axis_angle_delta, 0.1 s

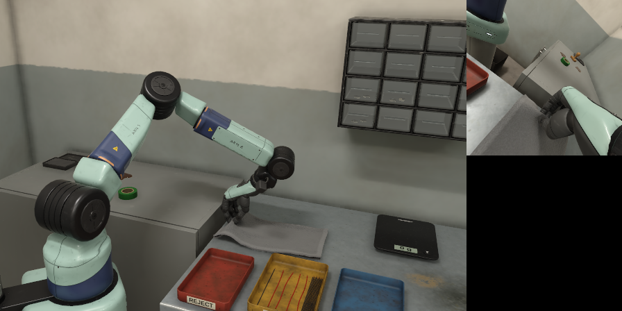R 468 120 1, -6 5 -100, -73 68 8, 0, tips 15 43 121, 18 59 125, 4 58 125, -13 53 122, -28 54 109. Camera -25 -921 624, 40 85 -34, 91 -42 2

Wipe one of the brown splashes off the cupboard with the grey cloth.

position: 0.5 1.7 2.8; rotation: 0.63 0.57 -0.52 8.7; gripper: 0.0; thumb: 0.5 3.2 -1.9; index: 0.2 -2.4 -1.0; middle: 0.1 -1.2 -0.6; ring: 0.0 0.0 0.0; little: 0.0 0.0 0.0
